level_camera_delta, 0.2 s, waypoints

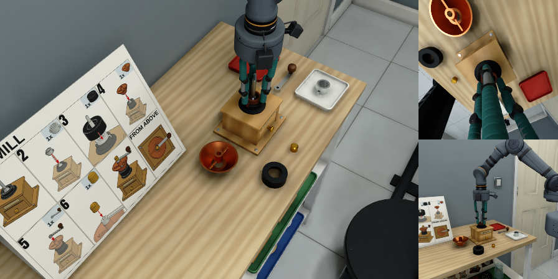R 97 744 700, 0 100 0, -92 0 40, 34. Camera 864, -1 80 61, 100 1 0

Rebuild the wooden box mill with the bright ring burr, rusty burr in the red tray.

R500492500500500500492
